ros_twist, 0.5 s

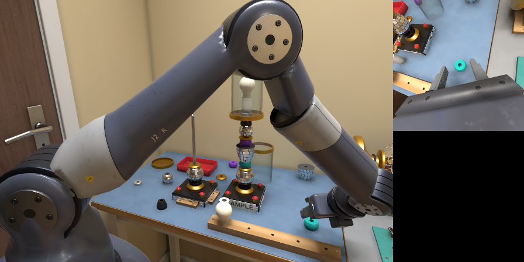R 494 -360 61, 61 35 -71, 50 -87 0, 56. Base. Camera -122 -348 458, 84 45 -29, 46 -89 -4

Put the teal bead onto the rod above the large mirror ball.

twist: {linear: {x: 0.031, y: 0.018, z: -0.076}, angular: {x: 0.00, y: 0.00, z: 0.00}}
gripper: {position: 0.056}
cmd_vel: {linear: {x: 0.000, y: 0.000}, angular: {z: 0.000}}
